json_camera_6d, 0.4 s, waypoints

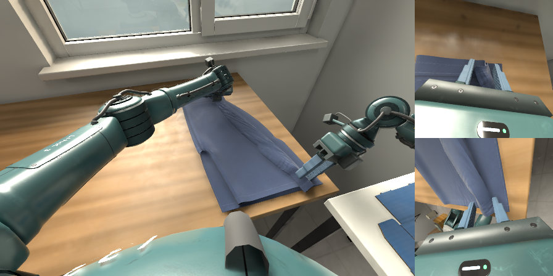R 261 95 471, -50 70 51, 83 20 53, 38. L 23 -179 738, -9 -2 100, 99 -9 8, 42. Base. Head 9 46. Camera 1192, 0 -70 -72
{"right": {"position": [0.261, 0.095, 0.471], "rotation": [-0.265, -0.687, 0.677, 0.827, 0.200, 0.526], "gripper": 0.038}, "left": {"position": [0.023, -0.179, 0.738], "rotation": [-0.091, -0.995, -0.028, 0.992, -0.093, 0.084], "gripper": 0.042}, "base": [0.000, 0.000, 0.000], "head": [0.151, 0.800]}

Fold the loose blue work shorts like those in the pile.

{"right": {"position": [0.260, 0.093, 0.469], "rotation": [-0.265, -0.686, 0.678, 0.826, 0.200, 0.526], "gripper": 0.045}, "left": {"position": [0.023, -0.179, 0.737], "rotation": [-0.092, -0.995, -0.028, 0.992, -0.095, 0.086], "gripper": 0.050}, "base": [0.000, 0.000, 0.000], "head": [0.149, 0.800]}
